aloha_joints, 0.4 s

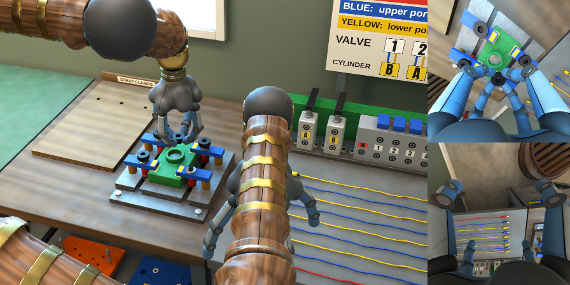R joints 46 67 -90 111 68 -98 -27, 620 -163 223, 0 0 -100, 0 100 0, 195, tips 0 -110 179, 109 0 179, 0 109 179, -109 0 179. L joints -45 92 119 114 -79 -62 148, 585 283 160, 0 1 -100, 78 63 0, 27, tips 0 23 178, 24 0 179, 0 -24 178, -23 -1 178. Torso joints 519. Base. Camera 328 -757 952, 25 75 -61, 94 -34 -3
[-0.781, 1.602, 2.079, 1.985, -1.383, -1.086, 2.581, 0.14, 0.000, 0.023, 0.178, 0.024, 0.000, 0.179, 0.000, -0.024, 0.178, -0.023, -0.001, 0.178, 0.810, 1.161, -1.577, 1.932, 1.181, -1.707, -0.475, 1.00, 0.000, -0.110, 0.179, 0.109, 0.000, 0.179, 0.000, 0.109, 0.179, -0.109, 0.000, 0.179, 0.519, 0.000, 0.000, 0.000]

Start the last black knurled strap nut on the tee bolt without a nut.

[-0.853, 1.598, 2.138, 1.925, -1.385, -1.028, 2.882, 0.07, 0.000, 0.005, 0.168, -0.005, 0.000, 0.161, 0.001, 0.002, 0.162, 0.002, 0.001, 0.162, 0.809, 1.159, -1.580, 1.929, 1.177, -1.704, -0.476, 1.00, 0.000, -0.110, 0.179, 0.109, 0.000, 0.179, 0.000, 0.109, 0.179, -0.109, 0.000, 0.179, 0.521, 0.000, 0.000, 0.000]
